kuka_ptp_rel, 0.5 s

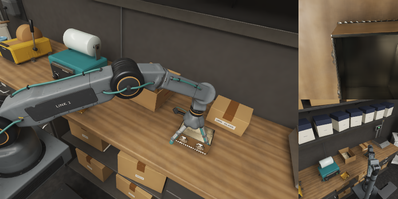R joints 45 67 47 -23 78 -35, 539 -483 933, -1 -2 -100, 85 -52 1, 142, tips 0 -101 134, 81 46 142, -81 46 143. Torso joints 588. Camera -56 -531 1557, 72 33 -61, 49 -87 10

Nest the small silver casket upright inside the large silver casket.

PTP_REL {A1 -0.96, A2 -6.84, A3 -1.72, A4 -3.01, A5 9.25, A6 -16.03}
